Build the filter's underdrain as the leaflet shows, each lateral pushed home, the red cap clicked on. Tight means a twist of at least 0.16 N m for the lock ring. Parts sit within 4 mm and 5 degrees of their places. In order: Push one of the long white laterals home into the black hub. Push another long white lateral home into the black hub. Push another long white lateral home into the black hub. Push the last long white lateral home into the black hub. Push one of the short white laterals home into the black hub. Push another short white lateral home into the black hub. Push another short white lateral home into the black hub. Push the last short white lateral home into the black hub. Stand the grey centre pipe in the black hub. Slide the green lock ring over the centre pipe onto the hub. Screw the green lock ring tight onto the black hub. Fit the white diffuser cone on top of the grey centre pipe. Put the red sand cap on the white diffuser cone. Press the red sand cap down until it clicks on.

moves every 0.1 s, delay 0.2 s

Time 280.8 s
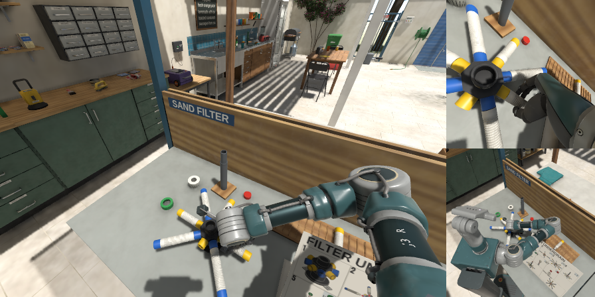C538 R507650315486597479553525581025t514527624i523567626m506568625r490543556l478542551e578572305

Rt501499500
Rt501498500m500499500r500499501l500500501
R500494499m500499500r500498504l501498503
R501485500500499500500r500499503l501497504
R508474505501496500500r500499506l501498505e514481495
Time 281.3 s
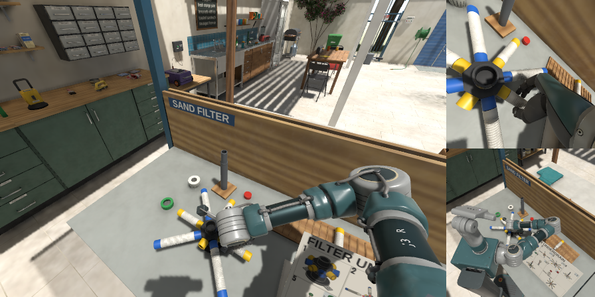C538 R507650315486597479553525581029t514526624i523570626m506570625r490543556l478542551e579572305

R519463512501491499500l500500503e526471488
R531460520502484499500r500499505l500500503e541467476
R543465525503477499500e550471462
R553474526504473499500i501499499l501499502e555479449
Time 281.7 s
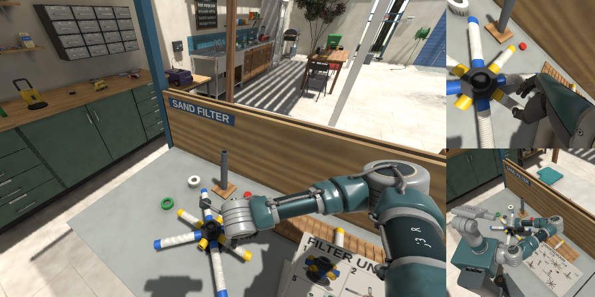C538 R511641318488597479549524584029t514525624i523570626m506569625r490541562l478540557e584566302

R558481525505470499500r500500501e556486440
R560488521505469499500r500500501e549495434
R560492516506469500500e542499432
R558496510506471500500
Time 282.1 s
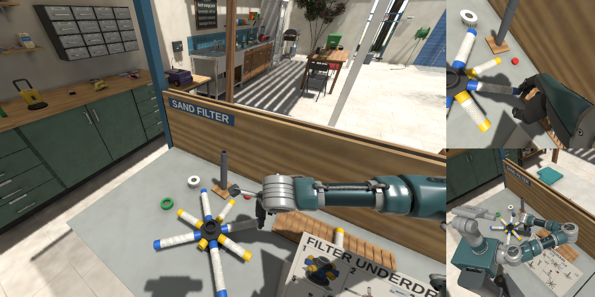C538 R531630328496598481517519597029t514525624i524569625m506569625r490540565l479539559e604556283

R555498505505472501500
R551501501504474501500
R548502498504476501500
R545503494504478501500
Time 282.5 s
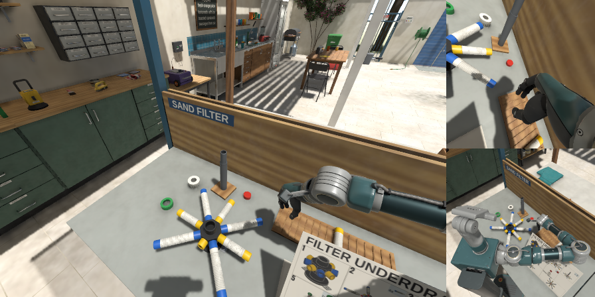C538 R555628333503599488476513596029t514525624i524569625m506569625r490540566l479539559e617557258

R543504492504479501500
R543507490503479501500
R543510488503479502500e501504480
R543515485503479502500e500506484
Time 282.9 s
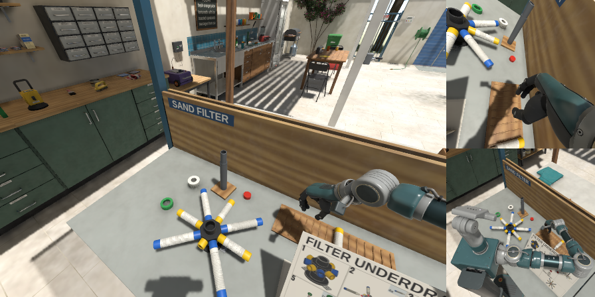C538 R575629331504600494448507585029t514525624i524569625m506569625r490540566l479539559e620558243

R544521482503478502500
R540528481502480502500
R533535484502484502500
R521534489501489501500
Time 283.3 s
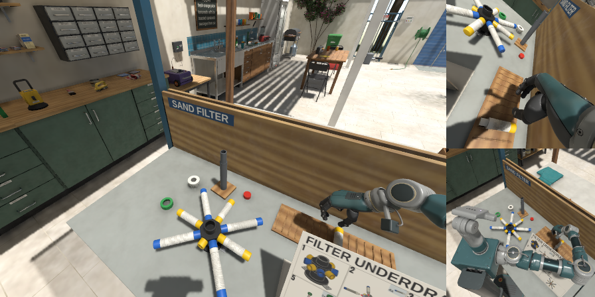C538 R592635326502600498425503566029t514525624i524569625m506569625r490540566l479539559e620559237

R510529493501494500500
R502518497
R499508498500499500500
R499501499
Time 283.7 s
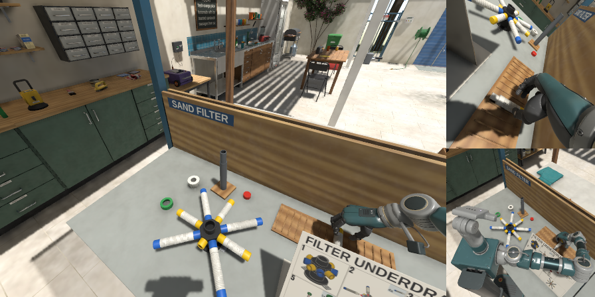C538 R602649321500600500415500553029t514525624i524569625m506569625r490540566l479539559e620559241

hold
hold
hold
hold
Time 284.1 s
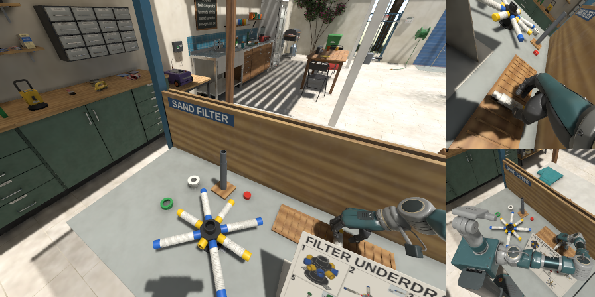C538 R603651321500600500415500553029t514525624i524569625m506569625r490540566l479539559e620559243

hold
R497507499
R496514500500499499500
R497519500
R499518499
R499516498
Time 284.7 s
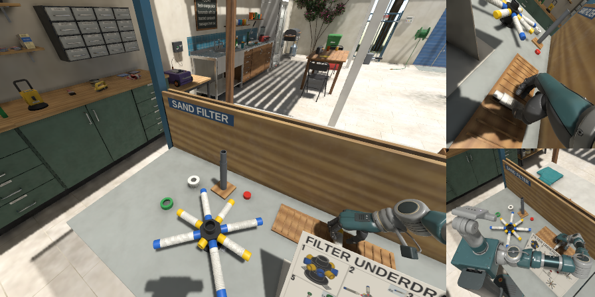C538 R602655321500600500414500552029t514525624i524569625m506569625r490540566l479539559e620559245

R499511498
R499505499
hold
hold
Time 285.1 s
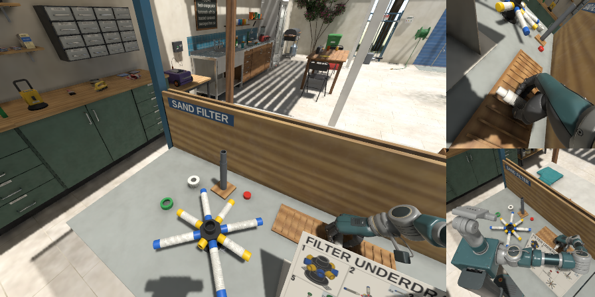C538 R602661321500600500414500552029t514525624i524569625m506569625r490540566l479539559e619560250

hold
Rt501504500i500497500m500495500
hold
Rt500504500i500497500m500495500
Rt500501500i500501501m500499500
Rt501512497i499496499m500495498r500500499l500501499
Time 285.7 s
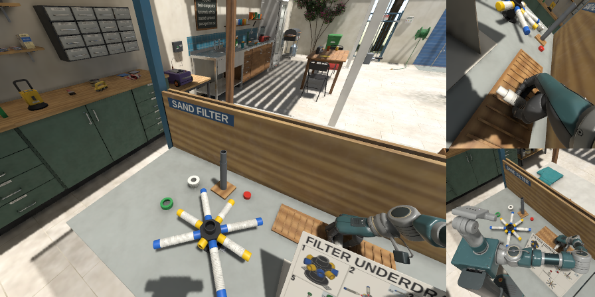C538 R602661321500600500414500552026t515526624i524567625m506566626r490540566l479539559e619560250

Rt502522493i498491497m500490495r500500497l500500498
Rt503528490i498487496m499486494l501500497
Rr500500497l501501497
R498495498i499487496m499486494r500500497
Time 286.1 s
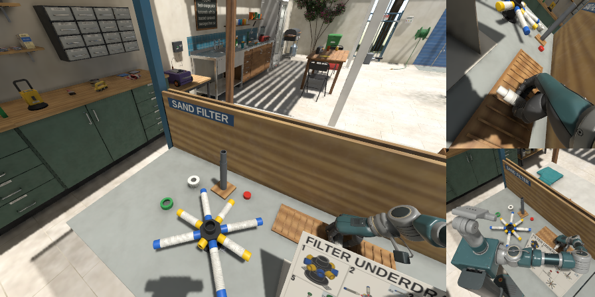C538 R602661321500600500414500552023t515528624i524566625m506566625r490540565l479539558e619560250

R498487499r500500497l500500498
R499477499r500500497l500500498
R499470499
R499472498r500501497l500501498
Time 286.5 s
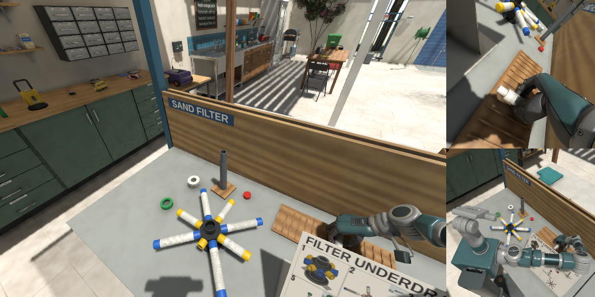C538 R602659321500600500414501552022t515529624i524566625m506565625r490540561l479540555e619559249

R499480499
R499489499
Rt502526490r500501499l500501499
hold
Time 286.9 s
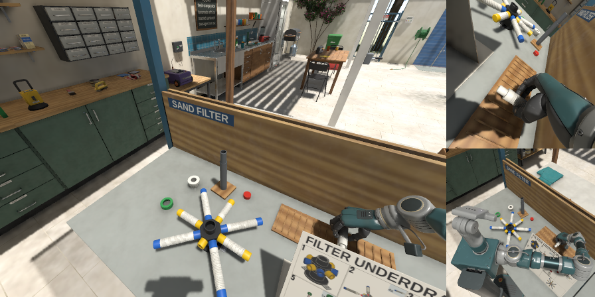C538 R602650321501600500414500552022t515529624i524566625m506565625r490541558l478541552e620559242

hold
R499497499r500501499
R499491499e500491502
R498483499e500482502
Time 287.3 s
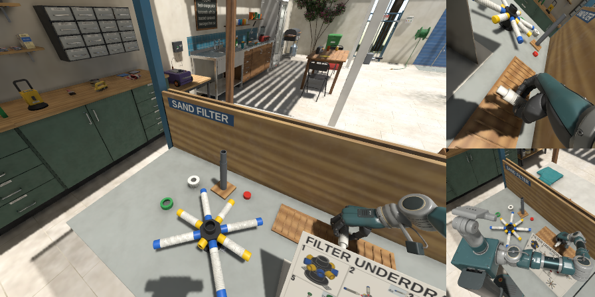C538 R602649321500600500414501552022t515529624i524566625m506565625r490542557l478542552e620559241

R498475498e500476501
R498470498e500476498
R499470499e500476498
R499475499e500476501
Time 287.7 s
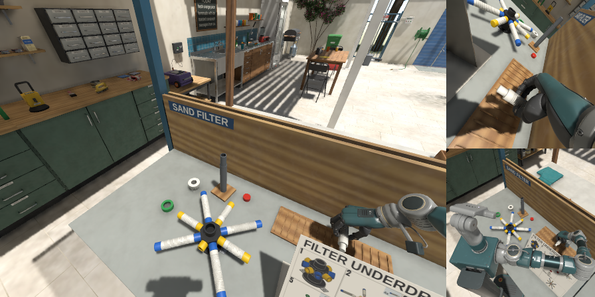C538 R602648321500600500414501552022t515529624i524566625m506565625r490542556l478542551e620559241

R499477499e500476502
R499478499e500476502
R499481499e500477504
Re499485504
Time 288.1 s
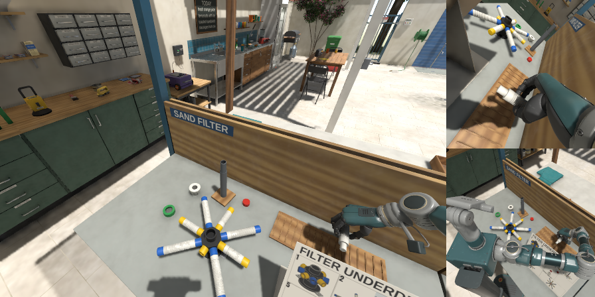C538 R602647321500600500415501552022t515529624i524566625m506565625r490542556l478542551e620559241

hold
R499499499
R499498499501500500500
hold
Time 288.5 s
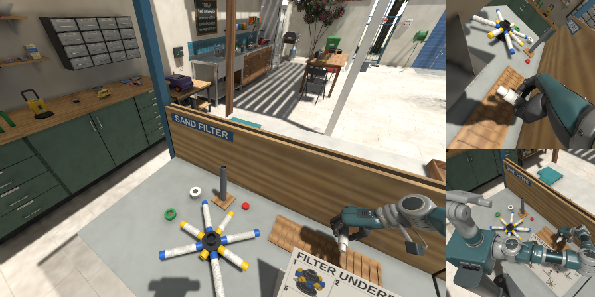C538 R602649321500600500414501552022t515529624i524566625m506565625r490542556l478542551e620559242

hold
B501502500
B506507500
B514516500
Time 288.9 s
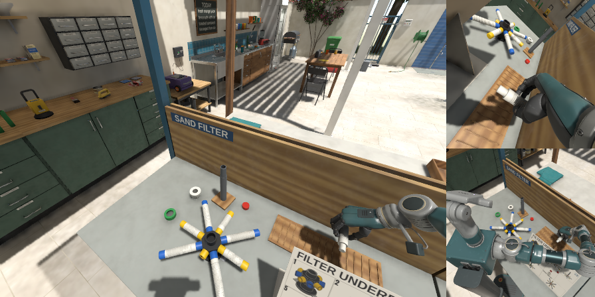C538 R602649321500600500414500552022t515529624i524566625m506565625r490542556l478542551e620559241

B523527501
B531537501
B537544502
B541549501
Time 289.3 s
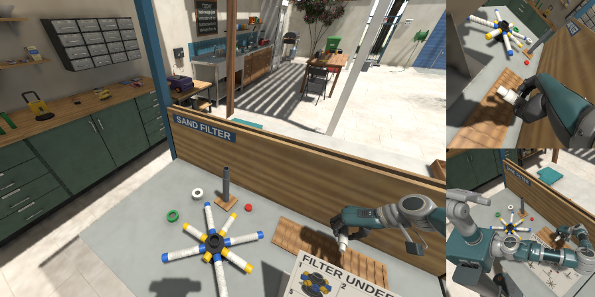C537 R601649322500600501414500552022t515529624i524566625m506565625r490542556l478542551e618559242

B543552501
B544553501
B544551501
B541548501
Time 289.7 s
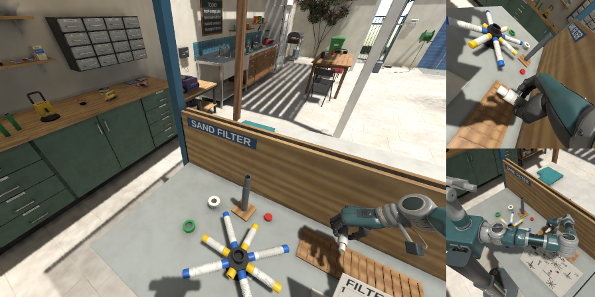C538 R602648321500600501414500552022t515529624i524566625m506565625r490542556l478542551e620559241

B537544501
B531537501
B524529501
B516519501
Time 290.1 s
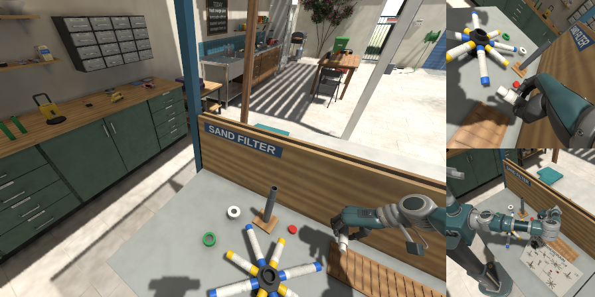C538 R602649321500600500414500552022t515529624i524566625m506565625r490542556l478542551e620559241

B508509500
hold
hold
hold
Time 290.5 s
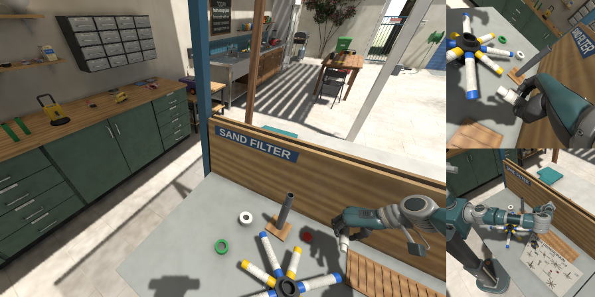C538 R603648321501600500414500552022t515529624i524566625m506565625r490542556l478542551e621559240

hold
hold
hold
hold
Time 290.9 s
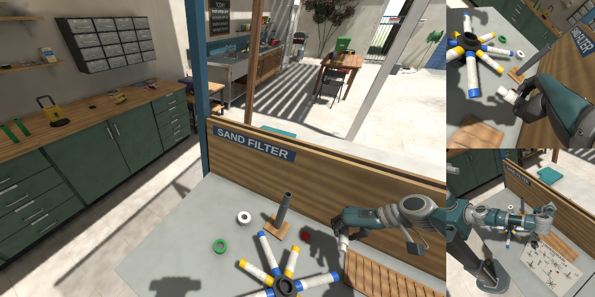C538 R602649321500600500415500552022t515529624i524566625m506565625r490542556l478542551e619559242

hold
R495499495501495500500
R489499490501488500500
R479499483501477499500
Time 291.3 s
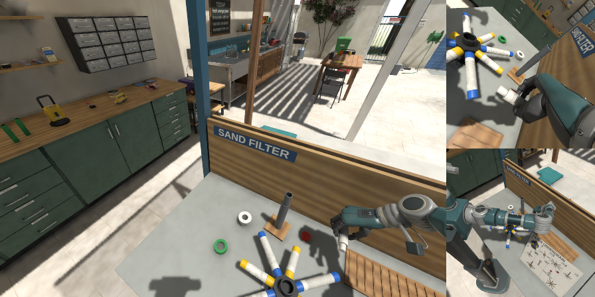C538 R602648321500600500414500552022t515529624i524566625m506565625r490542556l478542551e620559241

R470499476502467499500
R463499469502458500500
R459499465502453501500t501526491m500485494r499501499l500500499
R457499464503450501500
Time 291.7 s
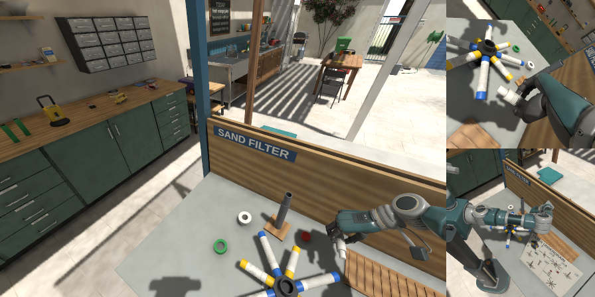C538 R595649316501600503403500525022t515529624i524566625m506565625r490542556l478542551e620559242

R456499464503449501500
R456499463502448502500
R457500463502448502500
R457500464501449503500
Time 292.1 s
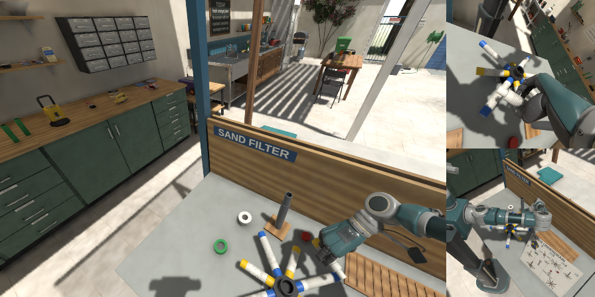C538 R578648303497600506409500458022t514529624i524565625m507566625r490543556l478542551e619559247

R457501464501449503500e489502538
R457502464500449503500e484501545
R458503465500449503500t504527491i498489497m499484493e477503552
R457507465499450503500
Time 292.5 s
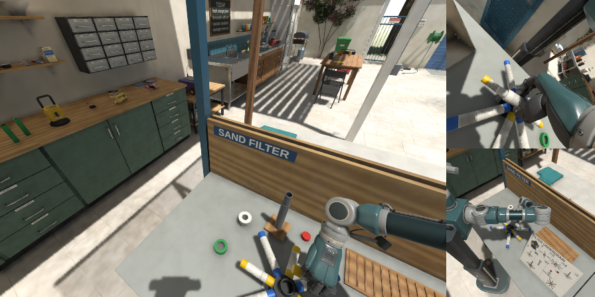C538 R560649289490599504460500409022t514529624i524565625m507566625r490543556l478542551e616560259

R458510465499450503500
R459516466499452503500
R462521469499456503500e439526558
R468527475499464502500
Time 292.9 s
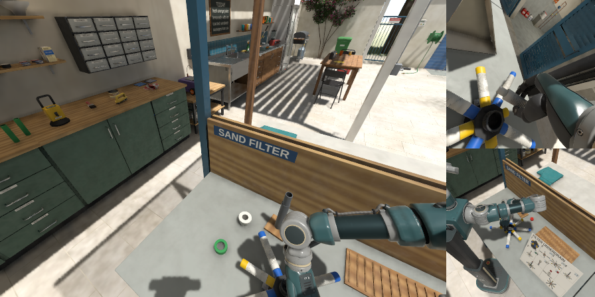C538 R543652275486599495530499405022t515529624i524566625m508566625r490543556l478542551e604563283

R476530481499473501500
R486529487499484501500e470530511
R493524493499492501500e490526498
R498515497e500516494
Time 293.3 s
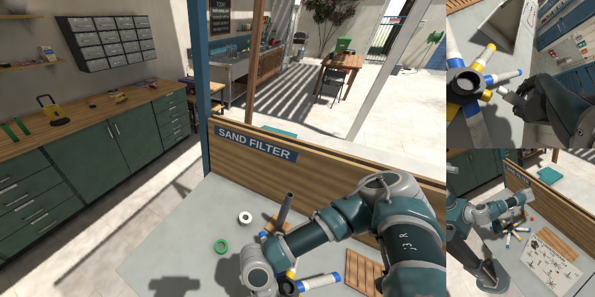C538 R530662264489598487574499433022t515529624i524566625m508566625r490543556l478542551e582575302

Re501506497
hold
R498499500
hold
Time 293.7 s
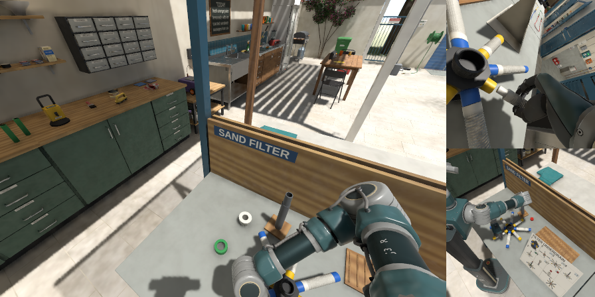C538 R529669263489598485579499438022t515529624i524566625m508566625r490543556l478542551e578583302

R499500499
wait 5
R500500499
hold
hold
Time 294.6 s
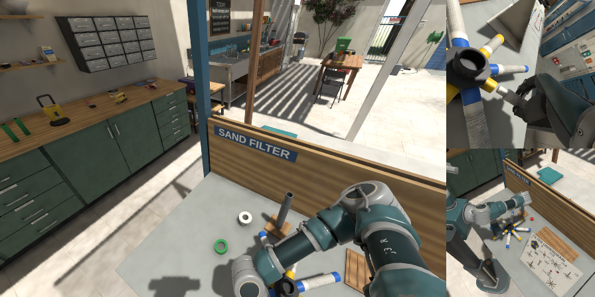C538 R528669263489598485579499438022t515529624i524566625m508566625r490543556l478542551e578582302

hold
R500501503501500499500
R500502506t504527490m498484493
R500502506
R500501503
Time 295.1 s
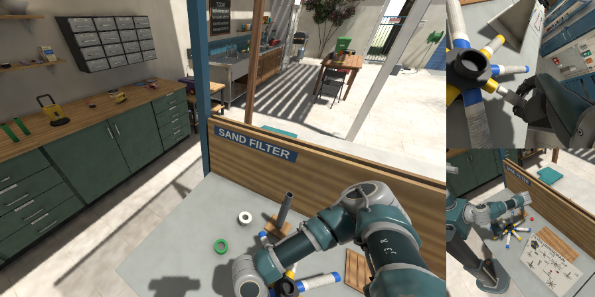C538 R529669264490598486579499438022t515529624i524566625m507566625r490543556l478542551e578582302

R500499501
R499497500
R500499499503499498500
R501502499506497496500
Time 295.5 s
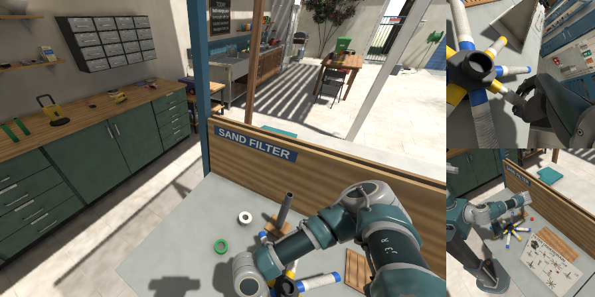C538 R529670266490598486579499438022t516529624i524566625m506565625r490543556l478542551e578582302

R503505500509495495500
R505506503510495494500
R508506506508496495500
R508503507505497496500e502504497
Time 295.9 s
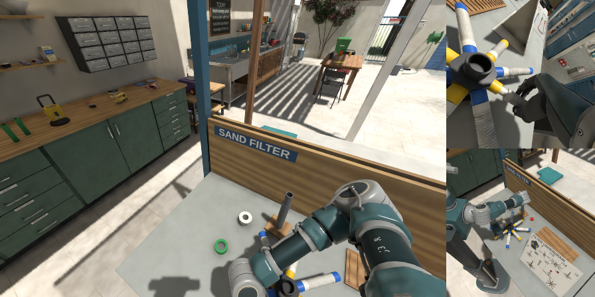C538 R530671267495600494581500442022t515529624i524566625m506565625r490543556l478542551e576583304

R505501506e508504494
R503500503e509505493
R501500501501500500500
hold
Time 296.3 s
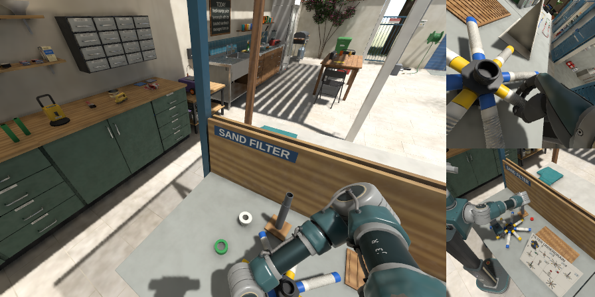C538 R533672269500600500583500445022t515529624i524566625m506565625r490543556l478542551e575585303

hold
Rt503521493i499492498m499488495
Rt501507498i500497499m500496498
Rt500499500i500501500m500501500
hold
Rt501499500i500502500m500502500
